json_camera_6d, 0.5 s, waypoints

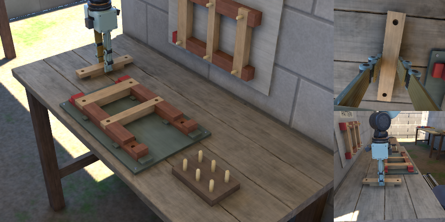R -252 -194 1792, 0 82 57, 58 46 -67, 41. Camera 1693, 0 -82 -57
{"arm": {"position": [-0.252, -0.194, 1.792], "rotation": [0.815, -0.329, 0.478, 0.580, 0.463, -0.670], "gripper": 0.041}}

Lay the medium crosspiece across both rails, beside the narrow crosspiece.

{"arm": {"position": [-0.252, -0.206, 1.782], "rotation": [0.815, -0.329, 0.478, 0.580, 0.463, -0.670], "gripper": 0.032}}
